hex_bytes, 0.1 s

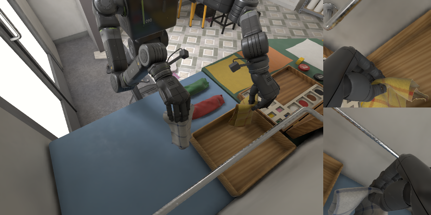R 63 432 265, 21 89 -40, 41 -45 -79, 0, tips 15 37 125, 21 51 126, 4 49 126, -13 47 121, -27 49 109. L 346 493 347, 4 100 -5, -53 7 85, 0, tips 16 -37 126, 22 -53 126, 3 -50 127, -13 -47 122, -28 -49 109. Base. Camera 663, -2 82 57, 100 2 0

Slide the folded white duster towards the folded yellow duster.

800800800800800800FFF800800800800800800800800800800800800800800800800800800800800800FFF800800800800800800800800800800800800800800800800800800
